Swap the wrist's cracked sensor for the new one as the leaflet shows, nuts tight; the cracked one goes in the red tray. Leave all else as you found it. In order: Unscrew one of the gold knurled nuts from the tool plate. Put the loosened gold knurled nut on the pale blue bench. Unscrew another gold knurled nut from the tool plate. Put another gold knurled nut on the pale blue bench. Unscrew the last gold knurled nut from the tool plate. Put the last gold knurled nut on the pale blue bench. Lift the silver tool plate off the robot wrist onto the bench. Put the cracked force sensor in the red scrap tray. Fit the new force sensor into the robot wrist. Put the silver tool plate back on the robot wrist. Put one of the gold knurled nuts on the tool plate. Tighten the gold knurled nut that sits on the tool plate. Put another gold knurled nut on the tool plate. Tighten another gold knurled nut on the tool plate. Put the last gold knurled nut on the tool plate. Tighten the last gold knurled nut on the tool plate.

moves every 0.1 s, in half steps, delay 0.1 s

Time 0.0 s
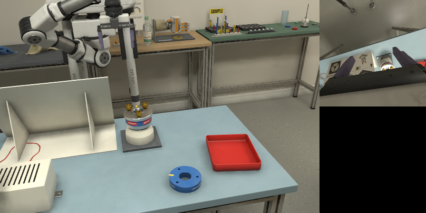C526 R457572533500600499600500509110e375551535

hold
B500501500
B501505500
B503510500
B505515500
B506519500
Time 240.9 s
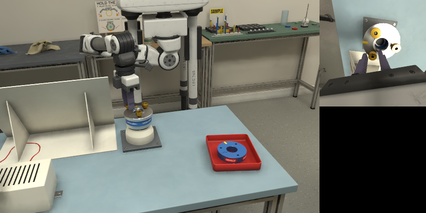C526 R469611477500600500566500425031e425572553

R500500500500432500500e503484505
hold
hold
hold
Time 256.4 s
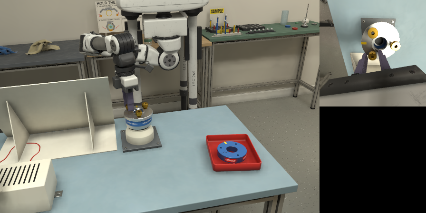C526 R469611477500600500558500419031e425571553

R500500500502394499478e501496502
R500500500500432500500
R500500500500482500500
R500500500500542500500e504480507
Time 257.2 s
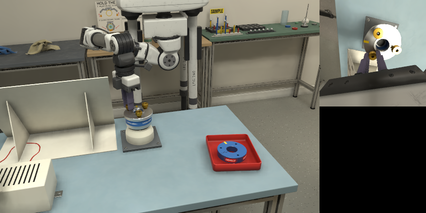C526 R469611477501600500539500408021e427564556

R500500500501614502500e504488502
R500500500501614502500e501502497
R500500500501606502511e502498499
R500500500501568502500
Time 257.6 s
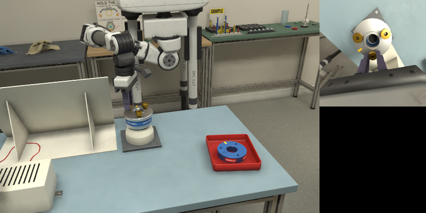C526 R469611477500600500460500408021e427563556

R500500500500518500500
R500500500500458500500
R500500500500412500500
R502500499500390500500
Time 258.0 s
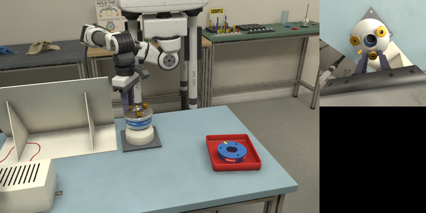C526 R469611477500600500479500402032e427566556

R502500499500386500500
R500502500500386500500
R498502501502386499500e498508497
R500500500502386499500e500498500
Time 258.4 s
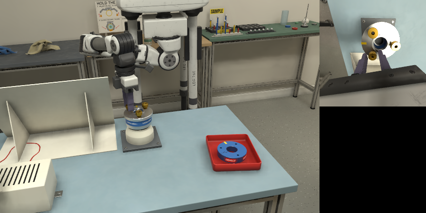C526 R469612477500600500559500419032e425572553

R500498500500394500478e500500500
R500500500500432500500
R500500500500482500500
R500500500500542500500e504480507
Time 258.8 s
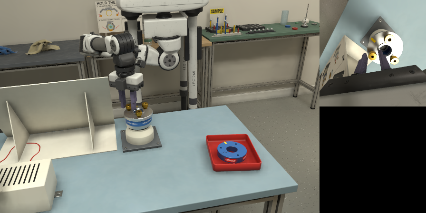C526 R469611477500600500588500453022e425572553

R500500500500588500500
R500500500500610500500
R500500500500614500500
R500500500501614502500e507474507
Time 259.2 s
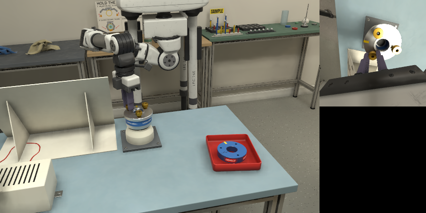C526 R469612477500600500529500404021e427565556

R500500500501614502500e504486502
R502500499501614502500e502496499
R502500499501608502510e501500497
R502500499501568502500
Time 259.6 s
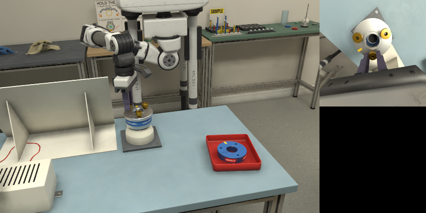C526 R469612477500600500459500409021e427564556

R502500499500516500500
R502500499500456500500
R500500500500412500500
R500500500500392500500
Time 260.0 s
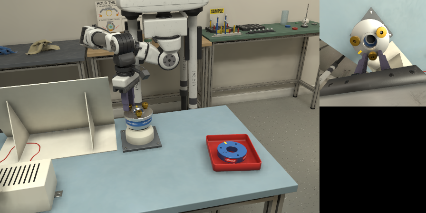C526 R469611477500600500490500401031e426567555

R500500500500386500500
R500500500500386500500e497518492
R500502500502386499500e499504498
R498500501502386499500e499504498
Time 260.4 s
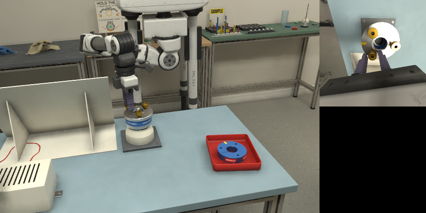C526 R469612477500600500558500419031e425572553

R500500500500394500478e501494502
R500500500500432500500
hold
hold
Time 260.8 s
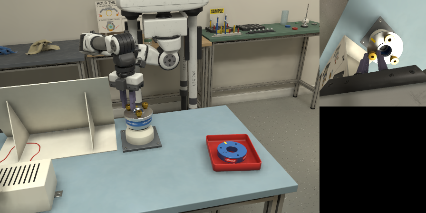C526 R469612477500600500591500458021e425571553

hold
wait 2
R500500500500546500500
R500500500500592500500e509464513
R500500500500612500500
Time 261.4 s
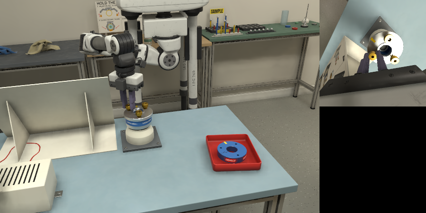C526 R469612477500600500579500439021e426568555

R499500498500614500500
R499500498501614502500e505484504
R500500500499614503500
R500500500501614502500e499502498
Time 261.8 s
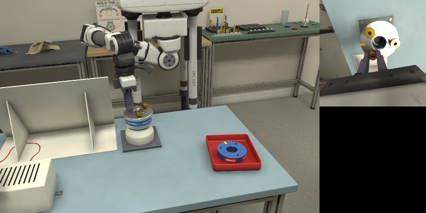C526 R469612477500600500508500400021e428562557

R500500500501606502510e501500497
R500500500500566500500
R500500500500518500500
R500500500500458500500
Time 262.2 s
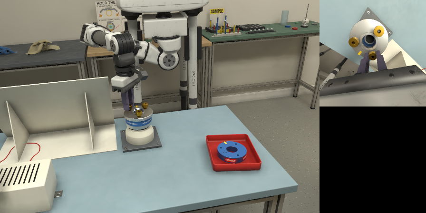C526 R469612477500600500451500413024e428562557

R500500500500412500500
R500500500500390500500
R502500499500386500500
R500500500500386500500e494530487
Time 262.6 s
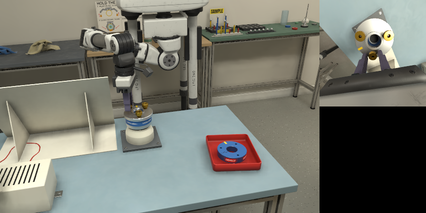C526 R469612477500600500510500401031e425570554

R500500500500386500500e501502497
R500500500500386500500
R500500500500394500478e501494502
R500502500502434499500e503484505
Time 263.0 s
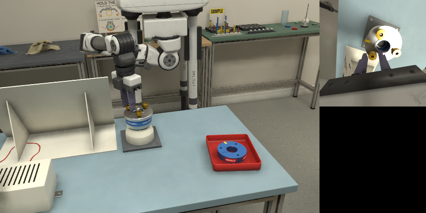C526 R469612477500600500580500440031e425572553

R500500500500484500500
R500500500500542500500
R500500500500586500500
R500500500500610500500
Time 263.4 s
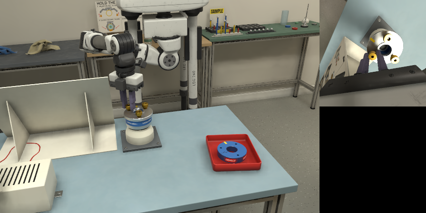C526 R469612477500600500579500439021e426567555

R500500500500614500500e509474506
R500500500501614502500e505486504
R500500500501614502500e502498499
R502500499501614502500e500498500
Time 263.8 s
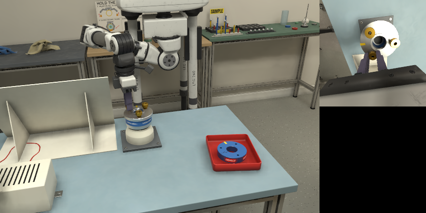C526 R469612477500600500509500400021e427563556

R502500499500606500510e500498500
R502500499500568500500
R502500499500518500500
R502500499500458500500
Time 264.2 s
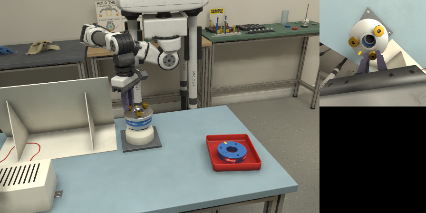C526 R469612477500600500450500413021e427563556

R500500500500412500500
R500500500500390500500
R500500500500386500500
R500500500502386499500e495522492
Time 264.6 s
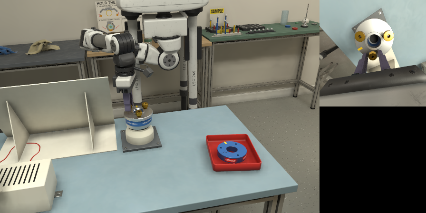C526 R469612477500600500510500401031e425571554

R500502500502386499500e498508497
R500500500500386500500e499506498
R500500500500392500478e501496502
R500500500500432500500
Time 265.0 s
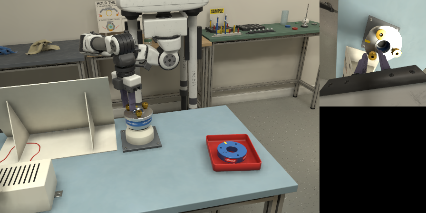C526 R469612477500600500580500440031e425572553

R500500500500484500500
R500500500500542500500e504480507
R500500500500588500500
R500500500500610500500
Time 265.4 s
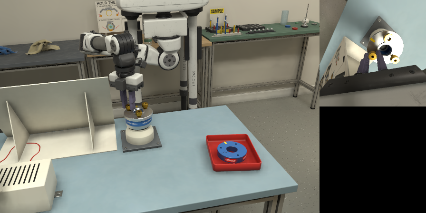C526 R469612477500600500579500439021e426568555

R500500500500614500500
R500500500500614500500e506482506
R500500500501614502500e504488502
R500500500501614502500e501502497
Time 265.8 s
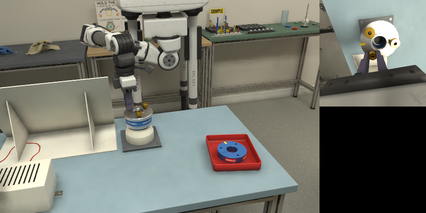C526 R469612477500600500498500400021e427563556

R500500500501606502510
R500500500500568500500e503494501
R502500499500518500500
R502500499500458500500
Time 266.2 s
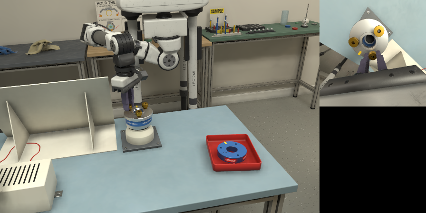C526 R469612477500600500451500413031e427562557

R500500500500412500500
R500500500500390500500
R500500500500386500500
R500500500500386500500
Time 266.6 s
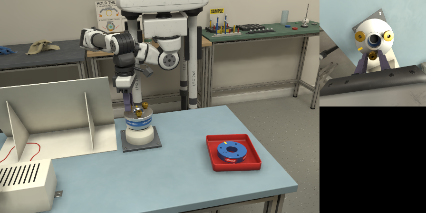C526 R469612477500600500510500401031e425570554

R500500500500386500500e500508496
R500500500500386500500e502498499
R498500501500394500478e500500500
R500500500502432499500
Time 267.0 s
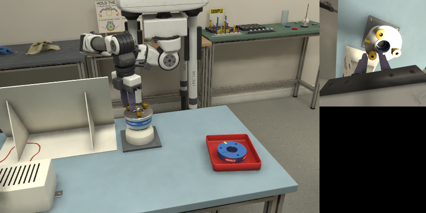C526 R469612477500600500585500448031e425572553

hold
hold
hold
hold
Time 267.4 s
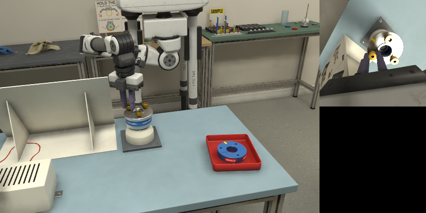C526 R469612477500600500590500457020e425573553

hold
R500500500500546500500e504478509
R500500500498592501500
R500500500498612501500
R500500500501612502500
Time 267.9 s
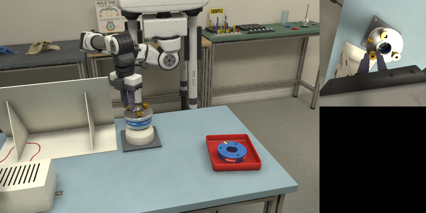C526 R469612477500600500557500418020e426567555

R500500500501614502500e507476507
R500500500501614502500e504488502
R500500500501614502500e504488502
R502500499501606502511e502496499
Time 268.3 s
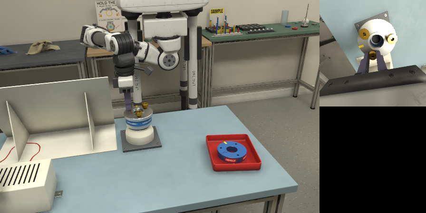C526 R469612477500600500488500401020e427563556

R502500499501568502500
R502500499500518500500
R502500499500458500500
R500500500500412500500
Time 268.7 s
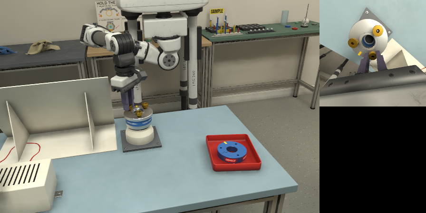C526 R469612477500600500454500411030e427564556

R500500500500390500500
R500502500500386500500
R500500500500386500500e496522491
R499500498500386500500e500506496
